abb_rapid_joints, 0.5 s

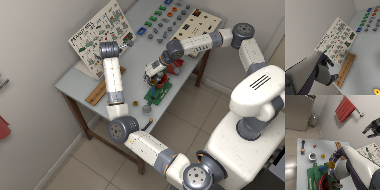R joints 89 44 -92 103 88 -50 0, 549 -81 181, 0 0 -100, 51 86 0, 22, tips 15 29 124, 23 65 125, 5 66 125, -10 41 57, -21 41 52. L joints 78 6 -40 61 40 -86 15, 729 44 302, 0 0 -100, -94 33 0, 16, tips 15 -25 125, 15 -69 126, 6 -43 74, -10 -40 66, -21 -39 59. Torso joints 737. Base. Camera 45 480 1268, 38 -36 -85, -71 -70 -2
T_ROB_R: MoveAbsJ [88.5,43.6,-91.7,103.1,88.4,-50.4,0.1], vmax, fine, tool0;
T_ROB_R: g_MoveTo 21.8;
T_ROB_R: Set_thumb [15.3,28.7,123.7];
T_ROB_R: Set_index [23.2,65.4,124.5];
T_ROB_R: Set_middle [5.3,65.7,124.7];
T_ROB_R: Set_ring [-9.5,41.2,57.4];
T_ROB_R: Set_little [-21.4,40.6,52.3];
T_ROB_L: MoveAbsJ [77.5,6.1,-40.5,60.8,39.7,-86.5,15.0], vmax, fine, tool0;
T_ROB_L: g_MoveTo 16.1;
T_ROB_L: Set_thumb [15.4,-25.0,124.6];
T_ROB_L: Set_index [15.1,-68.8,125.5];
T_ROB_L: Set_middle [6.5,-43.4,74.0];
T_ROB_L: Set_ring [-9.5,-40.2,66.1];
T_ROB_L: Set_little [-21.4,-38.5,59.3];
Set_torso [736.5];
Set_base [0.0,0.0,0.0];

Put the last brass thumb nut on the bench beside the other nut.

T_ROB_R: MoveAbsJ [85.5,39.3,-86.1,91.0,110.2,-61.7,-41.6], vmax, fine, tool0;
T_ROB_R: g_MoveTo 6.8;
T_ROB_R: Set_thumb [18.0,55.5,113.4];
T_ROB_R: Set_index [21.4,51.2,119.8];
T_ROB_R: Set_middle [5.3,52.0,119.4];
T_ROB_R: Set_ring [-10.5,42.1,56.7];
T_ROB_R: Set_little [-21.4,41.5,51.5];
T_ROB_L: MoveAbsJ [77.7,6.1,-40.4,60.7,39.8,-86.7,15.0], vmax, fine, tool0;
T_ROB_L: g_MoveTo 15.5;
T_ROB_L: Set_thumb [15.3,-24.9,124.6];
T_ROB_L: Set_index [15.1,-68.5,125.5];
T_ROB_L: Set_middle [6.4,-43.6,74.0];
T_ROB_L: Set_ring [-9.6,-41.0,65.4];
T_ROB_L: Set_little [-21.3,-38.6,59.4];
Set_torso [734.5];
Set_base [-0.2,0.0,0.0];
